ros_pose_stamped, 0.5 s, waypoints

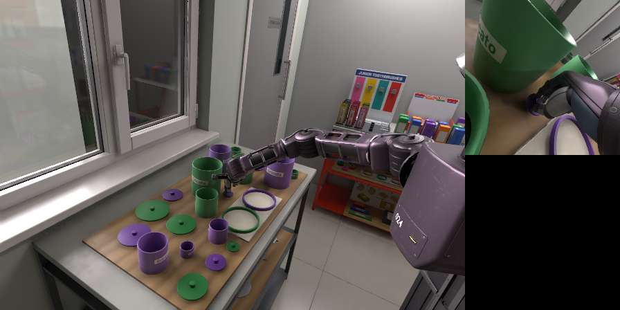R 539 -461 41, 1 -8 -100, 18 -98 8, 9, tips 13 29 104, 20 50 105, 5 50 105, -8 34 53, -18 33 48. Base. Camera 474 487 667, 6 -90 -43, -99 -11 9
pose: {position: {x: 0.5387, y: -0.4615, z: 0.0409}, orientation: {x: 0.995, y: 0.089, z: 0.004, w: 0.039}}
gripper: {position: 0.0085}
thumb: {thumb_x: 0.0131, thumb_y: 0.0287, thumb_z: 0.1044}
index: {index_x: 0.0202, index_y: 0.0497, index_z: 0.1055}
middle: {middle_x: 0.0055, middle_y: 0.0498, middle_z: 0.1052}
ring: {ring_x: -0.0084, ring_y: 0.0338, ring_z: 0.0530}
little: {little_x: -0.0176, little_y: 0.0333, little_z: 0.0479}
base: {forward: 0.0000, left: 0.0000, turn_left: 0.000}

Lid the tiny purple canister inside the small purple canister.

pose: {position: {x: 0.5482, y: -0.4275, z: 0.1468}, orientation: {x: 0.991, y: 0.126, z: 0.003, w: 0.038}}
gripper: {position: 0.0000}
thumb: {thumb_x: 0.0139, thumb_y: 0.0400, thumb_z: 0.1009}
index: {index_x: 0.0191, index_y: 0.0435, index_z: 0.1035}
middle: {middle_x: 0.0053, middle_y: 0.0444, middle_z: 0.1031}
ring: {ring_x: -0.0083, ring_y: 0.0337, ring_z: 0.0497}
little: {little_x: -0.0176, little_y: 0.0334, little_z: 0.0450}
